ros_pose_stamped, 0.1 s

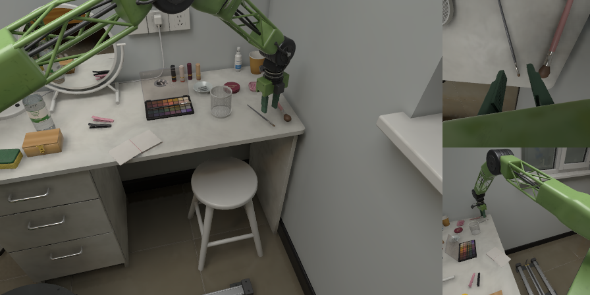R 1088 -100 54, 0 0 -100, 99 -12 0, 40. Base. Camera 308 -703 772, 49 54 -68, 74 -67 0
pose: {position: {x: 1.0883, y: -0.1002, z: 0.0540}, orientation: {x: 0.748, y: 0.664, z: 0.000, w: 0.000}}
gripper: {position: 0.0400}
base: {forward: 0.0000, left: 0.0000, turn_left: 0.000}

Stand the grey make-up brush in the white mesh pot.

pose: {position: {x: 1.0874, y: -0.1006, z: 0.0278}, orientation: {x: 0.750, y: 0.661, z: 0.000, w: 0.000}}
gripper: {position: 0.0195}
base: {forward: -0.0002, left: 0.0001, turn_left: 0.000}
